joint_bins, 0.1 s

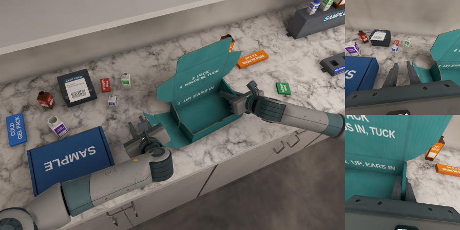R joints 70 43 -74 109 34 -64 58, 774 -186 27, 78 17 -60, 21 -98 0, 9. L joints 99 44 -101 127 35 -83 108, 691 205 110, 83 6 -56, 20 -96 20, 30. Torso joints 643. Base. Camera 268 258 872, 47 -20 -86, -31 -95 5

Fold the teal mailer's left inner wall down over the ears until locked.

128 128 128 128 128 128 128 9 128 128 128 128 128 128 128 60 128 128 128 128
